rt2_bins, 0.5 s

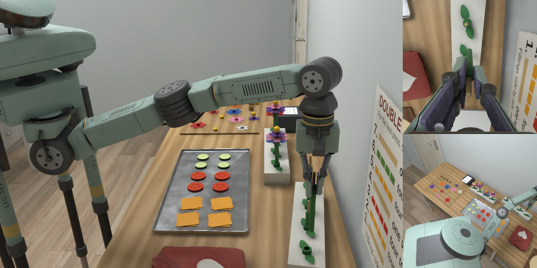R 821 312 1004, -1 0 -100, 82 57 -1, 9. Base. Camera 1235 -368 1479, -69 61 -40, 68 73 -7

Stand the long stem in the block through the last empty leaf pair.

0 129 128 119 128 127 130 242 128 128 128
